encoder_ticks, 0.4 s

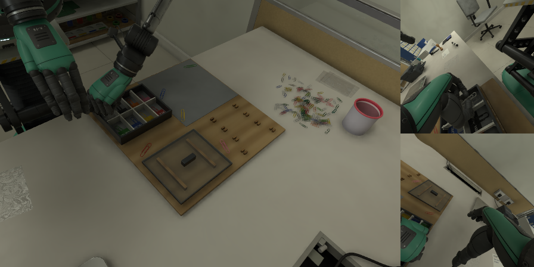R joints 115 28 -85 125 -112 97 -85, 430 9 207, 0 0 -100, 100 0 0, 96, tips 15 -12 123, 21 106 124, 4 106 125, -13 107 122, -28 104 102. L joints -45 120 37 132 115 -28 -44, 359 104 37, 0 -4 -100, -4 100 -4, 2, tips 18 -34 107, 19 -55 109, 7 -45 63, -11 -43 56, -22 -42 51. Torso joints 163. Camera 892 -104 609, -43 49 -75, 64 76 13
3360,2371,1080,3472,772,3146,1076,96,15,-12,123,21,106,124,4,106,125,-13,107,122,-28,104,102,1535,3409,2471,3548,3358,1729,1543,2,18,-34,107,19,-55,109,7,-45,63,-11,-43,56,-22,-42,51,163

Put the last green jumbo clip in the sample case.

3361,2369,1080,3471,772,3147,1077,96,15,-12,123,21,106,124,4,106,125,-13,107,122,-28,104,102,1627,3295,2403,3583,3310,1678,1585,16,17,-23,107,17,-70,108,7,-43,70,-11,-41,62,-21,-40,55,163
